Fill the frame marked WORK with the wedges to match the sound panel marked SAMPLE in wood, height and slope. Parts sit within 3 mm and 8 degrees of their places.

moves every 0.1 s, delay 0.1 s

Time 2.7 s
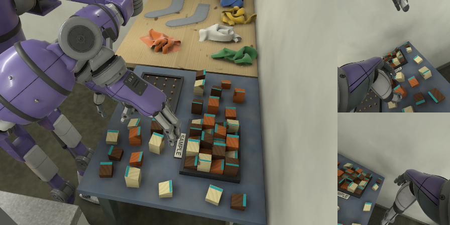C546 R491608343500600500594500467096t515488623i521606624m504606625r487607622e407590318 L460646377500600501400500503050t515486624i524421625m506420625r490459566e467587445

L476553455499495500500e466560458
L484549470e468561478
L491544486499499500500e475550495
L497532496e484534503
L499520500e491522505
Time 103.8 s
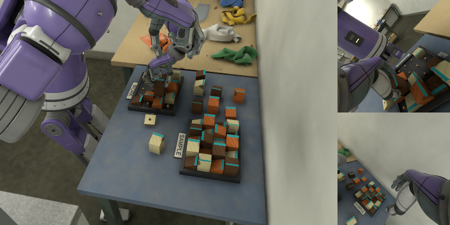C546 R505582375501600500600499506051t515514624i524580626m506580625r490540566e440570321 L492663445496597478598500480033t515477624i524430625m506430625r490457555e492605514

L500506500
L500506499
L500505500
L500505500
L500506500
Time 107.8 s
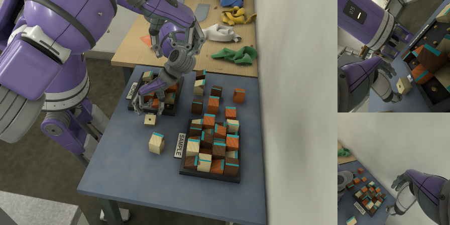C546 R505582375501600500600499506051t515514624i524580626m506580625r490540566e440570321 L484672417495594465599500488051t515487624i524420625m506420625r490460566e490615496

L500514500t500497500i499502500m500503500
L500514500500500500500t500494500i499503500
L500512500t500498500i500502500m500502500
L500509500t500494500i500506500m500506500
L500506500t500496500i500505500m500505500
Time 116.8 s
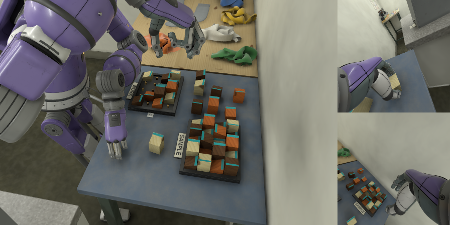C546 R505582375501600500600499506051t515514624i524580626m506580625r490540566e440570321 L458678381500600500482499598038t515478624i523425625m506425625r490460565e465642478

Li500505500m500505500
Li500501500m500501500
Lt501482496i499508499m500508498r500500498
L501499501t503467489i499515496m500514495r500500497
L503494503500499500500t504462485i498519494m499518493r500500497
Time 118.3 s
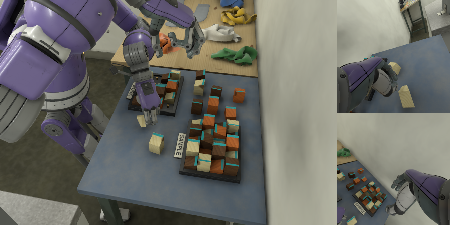C546 R505582375501600500600499506051t515514624i524580626m506580625r490540566e440570321 L483672407500600500457500590000t516456619i523441622m506440622r490458556e469640502

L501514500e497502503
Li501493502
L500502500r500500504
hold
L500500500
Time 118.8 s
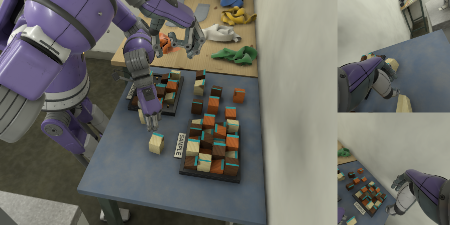C546 R505582375501600500600499506051t515514624i524580626m506580625r490540566e440570321 L483676407500600500457500590027t515474624i524432626m507432626r490460565e469640503

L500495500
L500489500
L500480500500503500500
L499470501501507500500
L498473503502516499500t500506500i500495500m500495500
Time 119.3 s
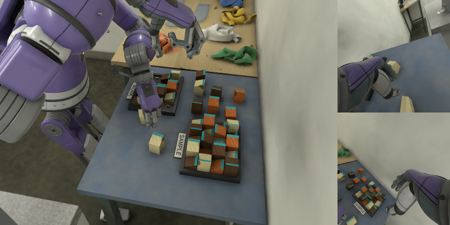C546 R505582375501600500600499506051t515514624i524580626m506580625r490540566e440570321 L483668407500600500461500592027t515474624i524432626m507432626r490460566e472638502

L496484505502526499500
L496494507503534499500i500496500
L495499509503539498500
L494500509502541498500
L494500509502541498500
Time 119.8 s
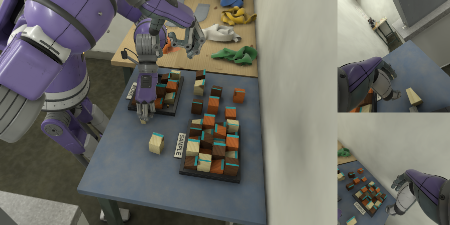C546 R505582375501600500600499506051t515514624i524580626m506580625r490540566e440570321 L480664411505600503521496598038t515480624i524427626m507427626r490460566e482626505

L494500509502542497500
L494500509501542497500
L495501509500541497500
L495501509500541496500
L494500509500541496500
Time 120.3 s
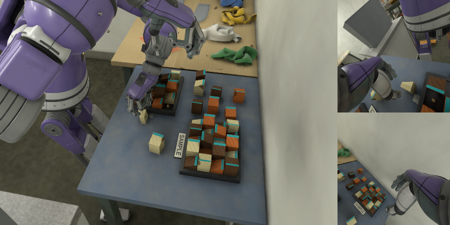C546 R505582375501600500600499506051t515514624i524580626m506580625r490540566e440570321 L478664416513599498583490556038t515480624i524427626m507427626r490460566e488619500

L494500509500540497500
L496500508499534498500
L497500506499527498500
L498503504500517498500
L499505502500508499500
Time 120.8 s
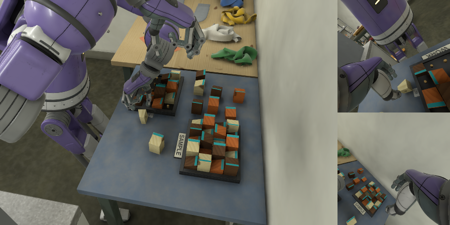C546 R505582375501600500600499506051t515514624i524580626m506580625r490540566e440570321 L475664419514598489599486505038t515480624i524427626m507427626r490460566e490615494

L500508501
L500510501
L500508500
hold
hold
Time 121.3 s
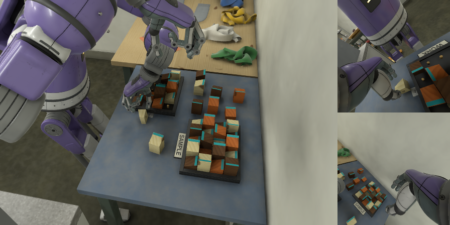C546 R505582375501600500600499506051t515514624i524580626m506580625r490540566e440570321 L475667419514598489599486502038t515480624i524427626m507427626r490460566e489617494

L501505500
L501510500500501500500
L502515500
L502517500t500497500i500503500m500503500
L502517500t500494499m500503499
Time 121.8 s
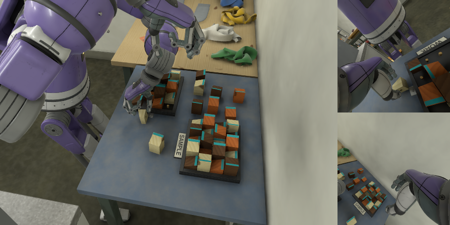C546 R505582375501600500600499506051t515514624i524580626m506580625r490540566e440570321 L476673419514598488599487502037t515479624i524428626m507427626r490460566e488619493

L502514500t500497500
L502511500t500493500i500506500m500505500
L501507500t500492500m500506500
L500503500500500500500t500496500i500506500
L500501500t500501500i500501500m500505500
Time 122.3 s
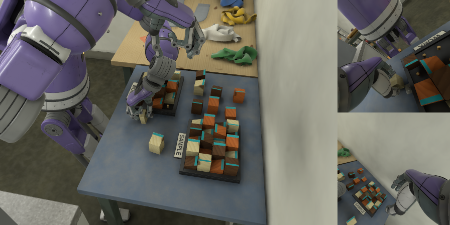C546 R505582375501600500600499506051t515514624i524580626m506580625r490540566e440570321 L477678419514598488599487502022t515471624i524434626m507435625r490460566e487621493

Lt501494498i499505498m500503499
Lt503478492i498511496m499509496r500500498
L500499500t504466485i498517494m499514493r500500497
L500493500500498500500t504465484i498518494m499515493r500500497
L501488499500493500500t504469487i498517494m499514494r500500497
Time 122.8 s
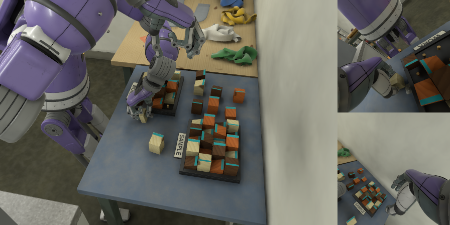C546 R505582375501600500600499506051t515514624i524580626m506580625r490540566e440570321 L477677419514598489599487503015t515467623i524436625m507438624r490459563e487621493

L501489498500484501500t503477492i498513496m499510496r500500497
L502492497499474501500t503480493i498512496r500500497e499501516
L502496497499466501500t503482494i498511497m500509496r500500497
L503498496498460501500r500499497
L502500496498458502500t503480493
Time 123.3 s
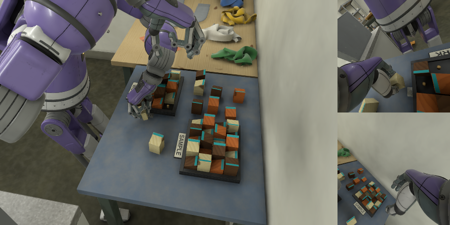C546 R505582375501600500600499506051t515514624i524580626m506580625r490540566e440570321 L478674418516599495585488551016t515468623i524436625m507438624r490459558e485623502

L502500495497458501500t503479492i498512496m499510496r500499498
L502500495497458501500t503478492i498513496r500499498
L502500495498458500500
L503500495498457500500r500499499
L503500495497457499500
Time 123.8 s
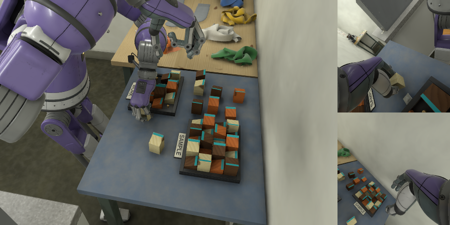C546 R505582375501600500600499506051t515514624i524580626m506580625r490540566e440570321 L479673416516599504525492596016t515468623i523436625m506438624r490457556e477631509

L502500496497458499500
L503500495498458499500
L503500495499458498500
L503500495499456498500
L503500495499456498500
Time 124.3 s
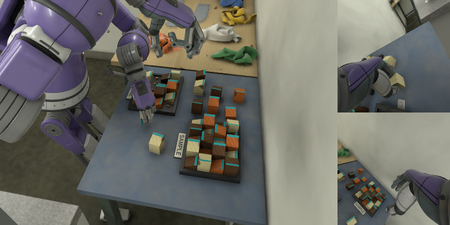C546 R505582375501600500600499506051t515514624i524580626m506580625r490540566e440570321 L481673413511599511450496587016t515468623i523436625m506438625r490457555e463644502

L503501495500457498500
L503500495500457497500
L502500496501459497500e486505461
L501500496501466498500e501496468
L502500497501474498500e510492475
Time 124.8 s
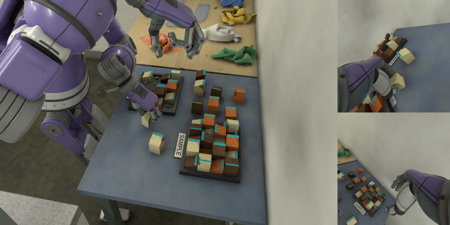C546 R505582375501600500600499506051t515514624i524580626m506580625r490540566e440570321 L482673411504599515405499531016t515468623i523436625m506438624r490457555e455649484

L502501499501485499500t502479493
L501502500501493500500
L499505500t502482494i499511496m499508496
L499508500t502487496i499508497m499506497
L500506500
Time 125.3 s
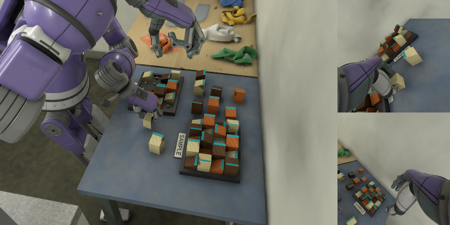C546 R505582375501600500600499506051t515514624i524580626m506580625r490540566e440570321 L482675411503599517401500517016t514468624i524436625m506438624r490457555e455648480

hold
Lt502484495i499510497m500507497
Lt502483494m500508497
L500501500i499511497
L500503500
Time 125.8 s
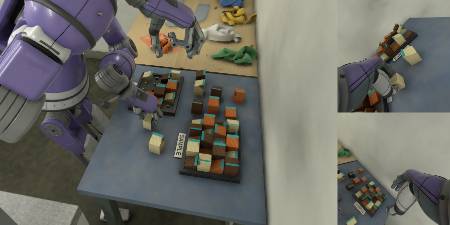C546 R505582375501600500600499506051t515514624i524580626m506580625r490540566e440570321 L483676411503599517401500517016t514468623i524436625m506438624r490457555e455648480

L500505500
L500506500
L500506500
L500506500
hold
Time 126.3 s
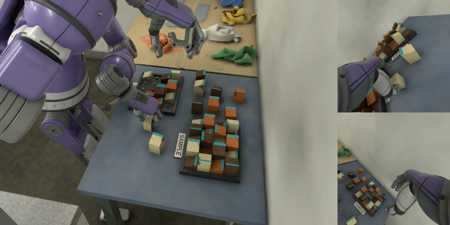C546 R505582375501600500600499506051t515514624i524580626m506580625r490540566e440570321 L483679411503598517401500517016t514468623i524436625m506438624r490457555e455649481

hold
L500500500t503479493i498512496m500509496
hold
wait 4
L499500500t502487496i499507498m499506498
L499499500t500498500i500501500m500501500
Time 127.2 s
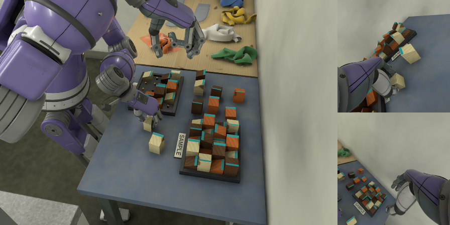C546 R505582375501600500600499506051t515514624i524580626m506580625r490540566e440570321 L483679411503599517401500517016t514468624i524436625m507438624r490457555e455649481

Lt500501500i500499500m500499500
L500498499t500501500i500499500m500498500
L500496500t500501500i500498500m500498500
L501492500t500502500i500498500m500498500
L501487500499502500500t500507500i500494500m500494500r500501503
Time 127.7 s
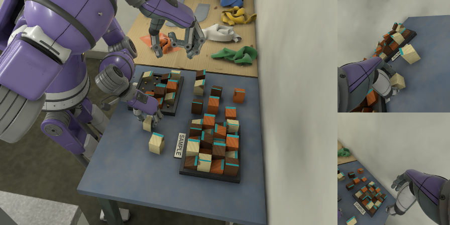C546 R505582375501600500600499506051t515514624i524580626m506580625r490540566e440570321 L482677411503599517401500517021t514471624i524434625m506435625r490457555e455649480

L500482500497506500500t501503500i500499500m500498500r500502505
L500479501493514502500t501507500i500495500m500494500r500502506e520492519
L501478502489522504500t501510500i500491500m500490500r500501506e525490533
L502485503487529507500t500511500i500490500m500489500r500501505e519491545
L502492503485535510500e514492551
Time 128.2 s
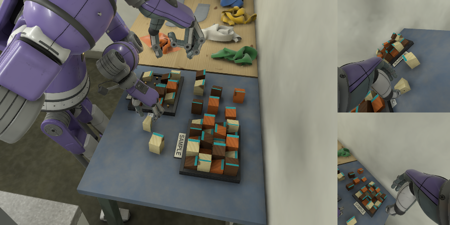C546 R505582375501600500600499506051t515514624i524580626m506580625r490540566e440570321 L483668411502600504409500540042t515481624i524424626m506425625r490459563e463645492

L503497502485537512500r500500502e513488550
L503499501486537514500
L504500500487536516500
L505501500489537518500
L506501499492536519500
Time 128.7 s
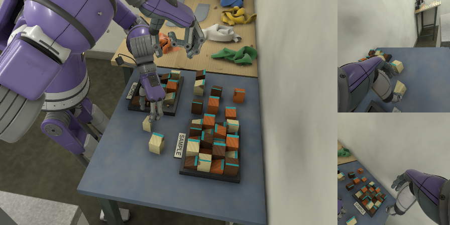C546 R505582375501600500600499506051t515514624i524580626m506580625r490540566e440570321 L483667411474596488454499589051t515486624i524420625m506420625r490460566e472636510

L507500498495535520500
L506500497497535520500
L504500496499534519500
L502501495501530516500
L501501496502523512500e512481453
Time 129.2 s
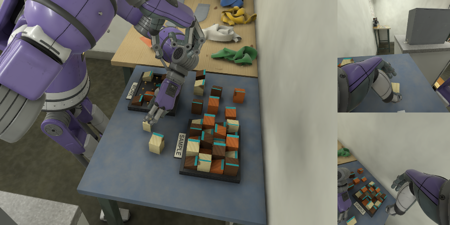C546 R505582375501600500600499506051t515514624i524580626m506580625r490540566e440570321 L484666411441580510516499599051t515486624i524420625m506420625r490460566e483627490

L500501498502514507500e509483471
L501502500501506503500
L500505501e502495496
L500508501e501497499
L501506500e501498499
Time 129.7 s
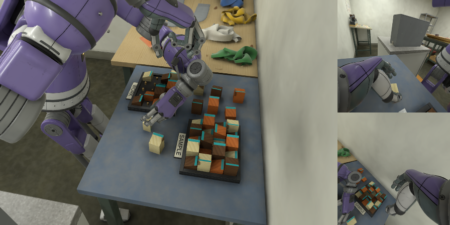C546 R505582375501600500600499506051t515514624i524580626m506580625r490540566e440570321 L484668410437574522533500594051t515486624i524420625m506420625r490460566e485622482

hold
hold
hold
L499505499501502500500t500498500i499501500m500502500
L498509498501505500500t501495500i499502500e500496487
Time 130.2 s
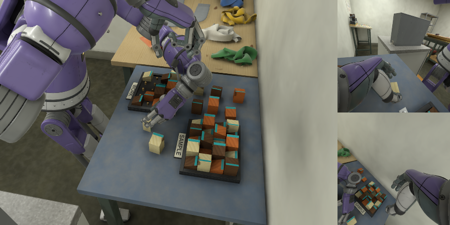C546 R505582375501600500600499506051t515514624i524580626m506580625r490540566e440570321 L484669410437574523534500594051t515486624i524421625m506420625r490460566e485622481

L498512498t500499500i500501500e500496487
L500513499500502500500t500499500i500501500m500501500e499498490
L500513500i500501500e498501492
L500512500t500498500i500503500m500502500
L500509500t500492500i500505500m500508500
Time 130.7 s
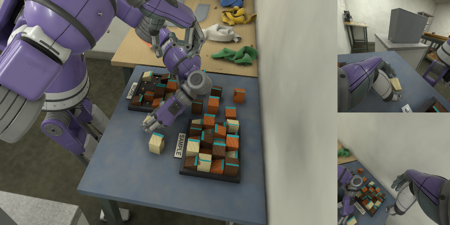C546 R505582375501600500600499506051t515514624i524580626m506580625r490540566e440570321 L484676410438574526538500593046t515483624i524423626m506423625r490460566e484621476

L500506499t500491500i500505500m500509500
L500503500t500496500i500505500m500504500
L500501500t500502500i500505500m500499500
Lt500493499i500504499m500504499
Lt502476494i499510497m499512496r500500498
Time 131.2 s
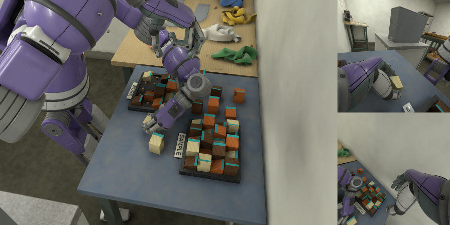C546 R505582375501600500600499506051t515514624i524580626m506580625r490540566e440570321 L483677410438574526538500593036t515480624i524429626m506428625r490460566e484622475

L500499500t504462486i498516495m499518493r500500497
L500493500499500499500t504462485i498518495m499518493r500500497
L501487500499500497500t504463486m499519493r500500497
L501483500497500493500t503466487m500518493r500500497
L501484500496500490500t503468489i498516496m500517495r500500497
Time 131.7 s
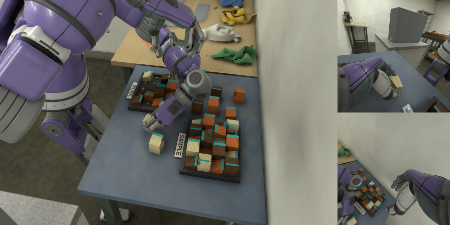C546 R505582375501600500600499506051t515514624i524580626m506580625r490540566e440570321 L484673410442578524538499593032t515476624i524429625m506429625r490460561e485621479

L501489500494500487500t502472491i498514496m500514495r500500497
L500495500493499484500t502475493i498513497m499513496r500499497
L500498500492499483500t501478494i499511497m499512496
L500499501492500483500t501480495i499510498m499511497r500499498e504496524
L501499501493500483500t501481495m500510497r500499499
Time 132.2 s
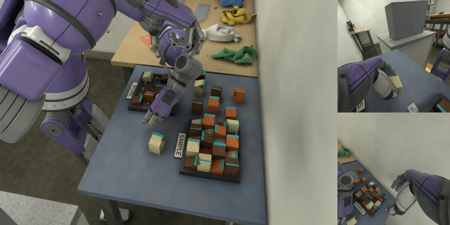C546 R505582375501600500600499506051t515514624i524580626m506580625r490540566e440570321 L485671409467593514537500593033t515477624i523429625m506429625r490458557e488620493

L501499500493499483500i499509498r500499499
L500500500493499484500t501479495i499510498r500499499
L500500500493499484500t501477494i499511498m499512496
L500499500493500483500t502476493
L500500500492500483500i499511497
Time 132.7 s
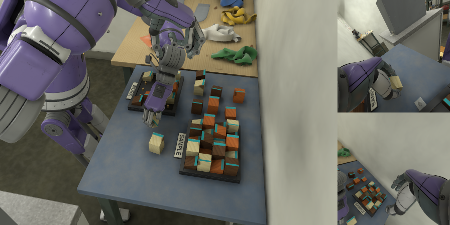C546 R505582375501600500600499506051t515514624i524580626m506580625r490540566e440570321 L487671409497600502536499593033t515477624i523429626m506429625r490457556e488619502

L500500500492500482500t502477494
L500500500493499483500
L500501500493499483500
L500502500493499483500
L500501500493500482500
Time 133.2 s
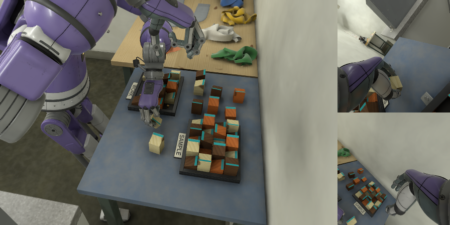C546 R505582375501600500600499506051t515514624i524580626m506580625r490540566e440570321 L488671408529595489535500594033t515477624i523430625m506429625r490457556e484622509

L500501500494500482500
L501501500494499482500
L501501500493499482500
L501502500493500483500
L501502500494500483500
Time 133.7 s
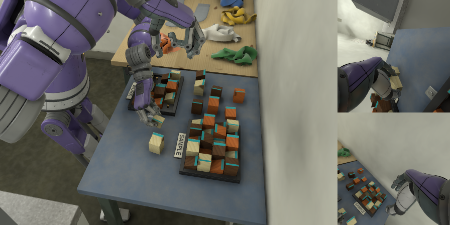C546 R505582375501600500600499506051t515514624i524580626m506580625r490540566e440570321 L489671408557579479534500594033t515477624i523430625m506429625r490457556e476631514

L501502500495499486500
L500503500496499489500
L500510500497500493500
L500517500e492507501
L500517500e495505500
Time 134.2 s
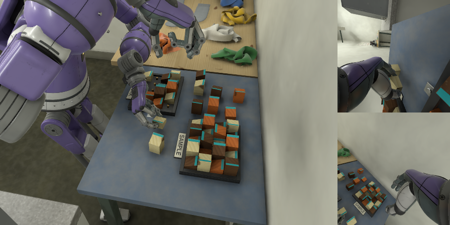C546 R505582375501600500600499506051t515514624i524580626m506580625r490540566e440570321 L490674408570567475533500594033t515477624i523430625m506429625r490457556e469637516

L500513499e496504499
L500507500e497502499
Le499500500
hold
hold
L500502500500500499500
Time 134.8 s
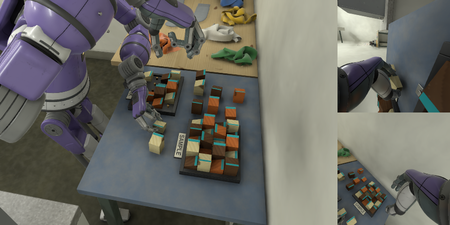C546 R505582375501600500600499506051t515514624i524580626m506580625r490540566e440570321 L490678408570567475533500594033t515477624i523430625m506429625r490457556e468638516

L500504499
L500505499501500499500
L500505499
L500506500
hold
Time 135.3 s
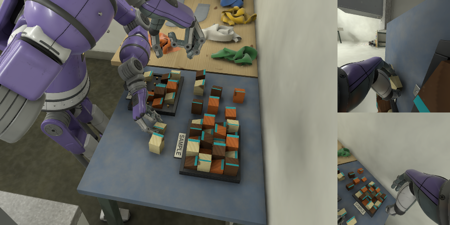C546 R505582375501600500600499506051t515514624i524580626m506580625r490540566e440570321 L490680407571566475534499594033t515478624i523430625m506430625r490457556e467639515

L500503501
Lt501476493m500512496
L500500500500500500500
Lt501475493
hold
Li499510498
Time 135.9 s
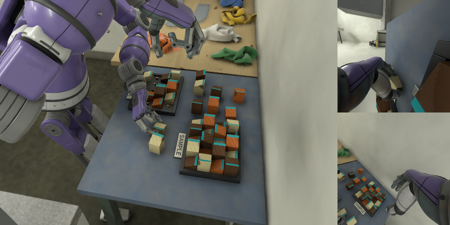C546 R505582375501600500600499506051t515514624i524580626m506580625r490540566e440570321 L490680407571566475534500594033t514478624i523430625m506430625r490457556e466639515

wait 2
L501499500t501481495i499508498m500509497
Lt500494499i500503500m500503499
L500499500t500501500i500499500m500499500
L500499500t500501500i500499500m500499500
L500496500t500501500i500498500m500498500
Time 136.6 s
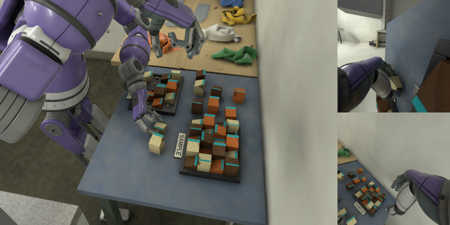C546 R505582375501600500600499506051t515514624i524580626m506580625r490540566e440570321 L490680407571566475534499594036t514479624i523428625m506428625r490457556e467639515

L500492500t500502500i500498500m500498500
L500487500t500504500i500496500m500496500
L500482500501502500500t500503500i500498500m500498500r500500501
L501479501502508502500t500505500i500494500m500495500r500501505
L502480501502515505500i500496500m500496500r500503506
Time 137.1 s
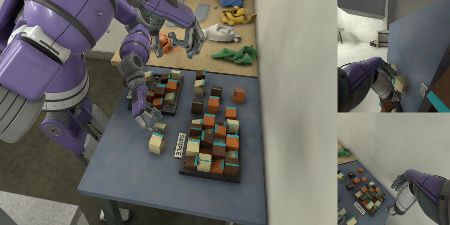C546 R505582375501600500600499506051t515514624i524580626m506580625r490540566e440570321 L490673407570567474536499593044t514483624i523425625m506424625r490457556e472634516

L502487501504520507500r500502507
L503493501505523508500t501501500r500501505
L503496501506525509500r500500504
L503497501505522508500
L501498498504517506500e532407451
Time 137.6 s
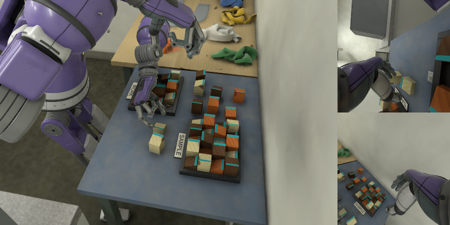C546 R505582375501600500600499506051t515514624i524580626m506580625r490540566e440570321 L490669407547577456569499573051t515486624i523421625m506420626r490460565e494600512

L504499498504513504500
L508500501505512503500e502412421
L508499503505513503500e490437430
L504499502506514503500e489468454
L501499501506517504500e493489472
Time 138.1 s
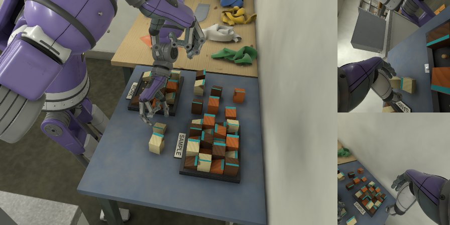C546 R505582375501600500600499506051t515514624i524580626m506580625r490540566e440570321 L492668407530583452585499553051t515486624i523421625m506420626r490460566e496565480

L502500500508522504500e495500477
L503500499510525503500e495505476
L504500498512528502500e493510472
L503500498513532502500e491517468
L503499497514535501500e492527472
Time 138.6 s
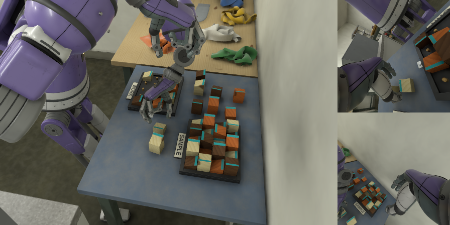C546 R505582375501600500600499506051t515514624i524580626m506580625r490540566e440570321 L492668407505591459599499511051t515486624i523421625m506420626r490460566e493568466

L501500497512531499500e497536483
L502501498510524498500e498537493
L503501499506515498500e498527496
L501504499503507499500
L499507498e500512500
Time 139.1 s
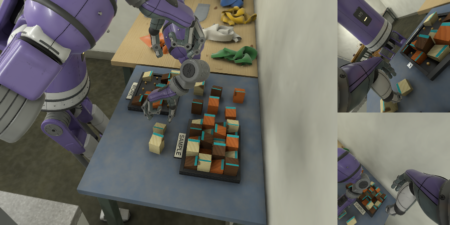C546 R505582375501600500600499506051t515514624i524580626m506580625r490540566e440570321 L493668407492597477595500468051t515486624i523421625m506420626r490460566e492583461

L499508499e500512502
L500506500e500508502
hold
hold
hold
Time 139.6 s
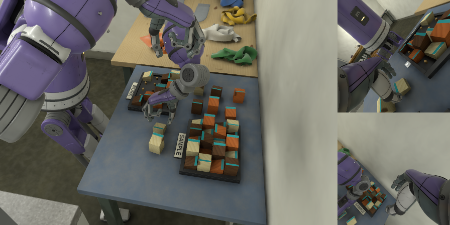C546 R505582375500600500600499506051t515514624i524580626m506580625r490540566e440570321 L493671407492597477594500467051t515486624i523421625m506420626r490460566e492586461

L499505500500498500500
L499510500500496500500t500497500i500502500m500502500e501510504
L499515500t500494500m500503500e500518505
L500517500t500498500e498521503
L500515500500499500500t500495500i500506500m500505500e498517501
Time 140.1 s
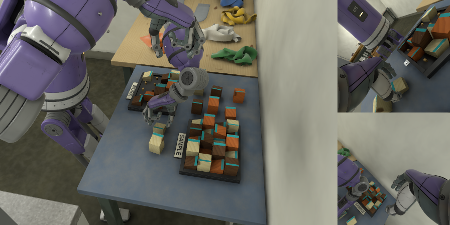C546 R505582375501600500600499506051t515514624i524580626m506580625r490540566e440570321 L493677407493597477595500470045t515482625i523422625m506423626r490460566e492592463

L500510500t500496500i500505500m500505500e498511501
L500505500t500496500i500505500m500505500
Lt500496500i500505500m500505500
Lt500498500i500501500m500502500
Lt501482496i499507498m500508497r500500498
L500499500t503468489i499514496m500514494r500500497
